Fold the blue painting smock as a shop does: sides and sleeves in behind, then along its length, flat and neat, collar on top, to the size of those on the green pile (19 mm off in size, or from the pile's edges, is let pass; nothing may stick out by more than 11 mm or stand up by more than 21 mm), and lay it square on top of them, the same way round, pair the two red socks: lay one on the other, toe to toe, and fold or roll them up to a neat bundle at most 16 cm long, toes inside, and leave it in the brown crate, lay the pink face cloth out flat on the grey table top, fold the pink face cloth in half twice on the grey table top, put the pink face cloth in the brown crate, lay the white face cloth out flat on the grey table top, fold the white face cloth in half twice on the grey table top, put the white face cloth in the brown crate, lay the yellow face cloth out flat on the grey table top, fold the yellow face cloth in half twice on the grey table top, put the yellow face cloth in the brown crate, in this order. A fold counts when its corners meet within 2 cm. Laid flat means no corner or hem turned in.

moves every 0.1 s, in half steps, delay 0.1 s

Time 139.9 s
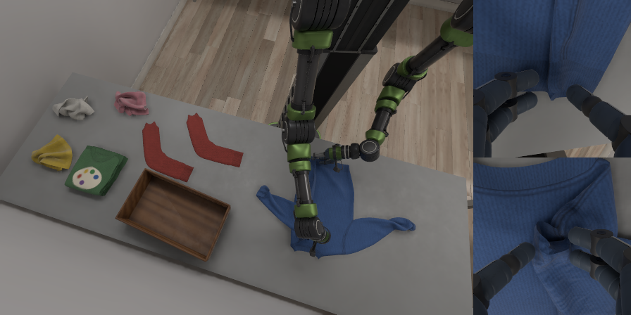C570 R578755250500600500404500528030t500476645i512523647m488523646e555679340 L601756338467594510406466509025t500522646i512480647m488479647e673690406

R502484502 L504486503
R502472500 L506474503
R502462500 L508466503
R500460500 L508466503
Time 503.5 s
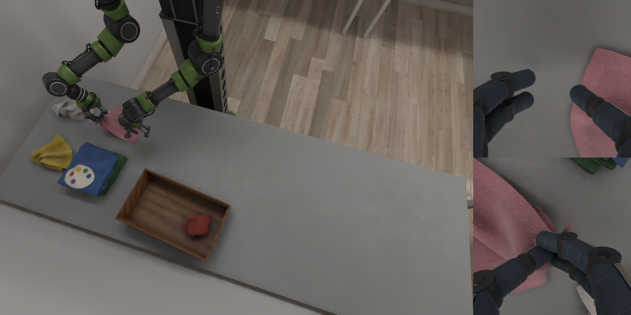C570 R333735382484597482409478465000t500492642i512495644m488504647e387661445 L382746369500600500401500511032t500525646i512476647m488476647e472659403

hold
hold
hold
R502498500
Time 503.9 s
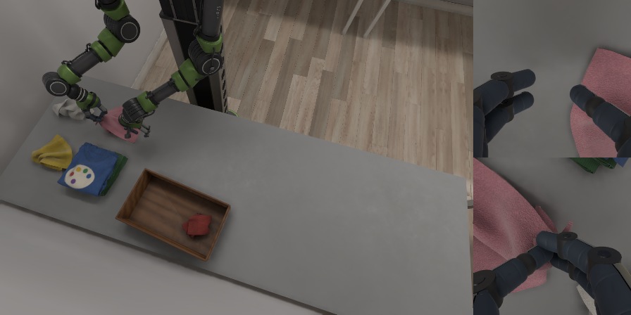C570 R333735383484597482409478465000t500492642i512495644m488504647e387661445 L382746369500600500401500511032t500525646i512476647m488476647e472659403

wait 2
R504498501497512495500 L487498502500504500500t500505500i500495500m500495500
R504496501495522493500 L473496501500506500500
R502496500493530491500 L463496502500508500500i500495500
R500496502493532491500 L461496501500510500500
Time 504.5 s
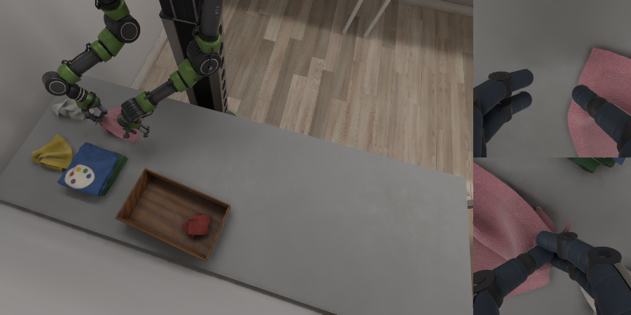C570 R333735382485597482406480471000t500492642i512495644m488504647e387661445 L380746369500600500401500513038t500528646i512474647m488473647e469658402

R500496502494532489500 L461496501500510500500
R502496502494532489500 L462494499500510500500
R502496502492532488500i500486491m500485491 L462494499500510500500
R504496501492532490500 L462494499500510502500
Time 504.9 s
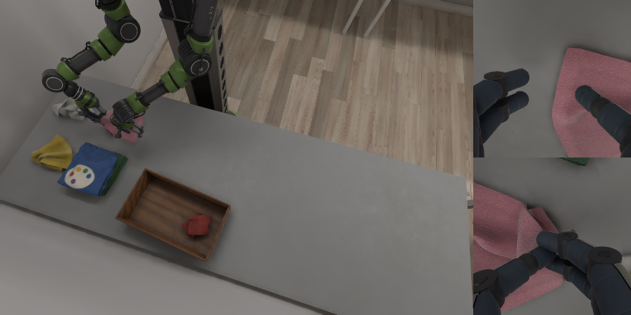C570 R333734382488597481401486491000t500495641i512495644m488498644e388661446 L373746369500600500402500518042t500530646i512471647m488471647e462656399

R502496500492532490500 L464494500500508502500
R504496503493532491500 L464494500500508500500
R502496502493532491500 L461494501500510500500
R502496502493530491500 L463494502500510500500
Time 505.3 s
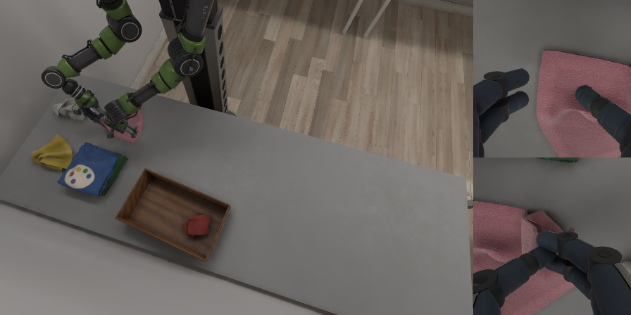C570 R333734382490597479401492511000t500495641i512495644m488498644e390661446 L366745369500600500403500524042t500530646i512471647m488471647e454652396

R502498500495520493500 L475496502
hold
L500498500
hold
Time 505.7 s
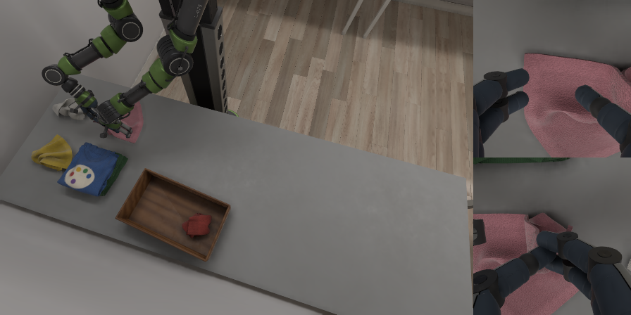C570 R333734382491597477403497525000t500495641i512495644m488498644e391661447 L360745369500600500404500528042t500530646i512471647m488471647e447648394

hold
R502498502
hold
hold
R502498502
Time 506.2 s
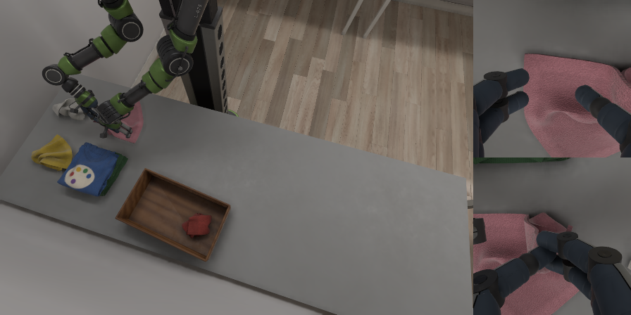C570 R333734382491597477403497525000t500495641i512495644m488498644e391661447 L360745368500600500404500528042t500530646i512471647m488471647e447648394

R502498502
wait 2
R502504502 L502504502
R502516502e498518500 L502516502e500518500
R502534500e500536500 L502534500e500538500
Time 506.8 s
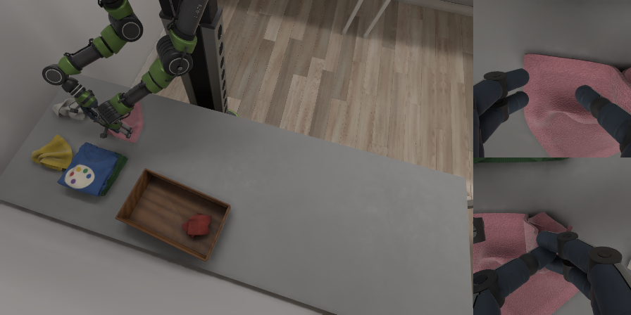C570 R333734383491597477403497525000t500495641i512495644m488498644e391661447 L360745369500600500404500528042t500530646i512471647m488471647e447648394

R502548500e500552500 L504548501e502552500
R502552500e498552500 L502552500e498552500
R502548500e500552500 L502548500e500552500
R502534500e500540500 L502534500e502540500
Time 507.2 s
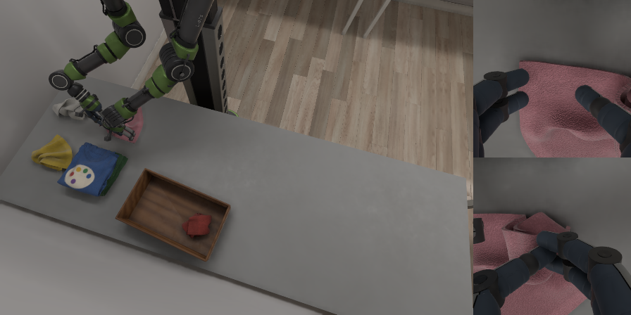C570 R333743383491597477403497525000t500495641i512495644m488498644e391668447 L360754368500600500404500528042t500530646i512471647m488471647e447656394

Rt500516491m500486492
hold
Ri500489492
Rm500487492
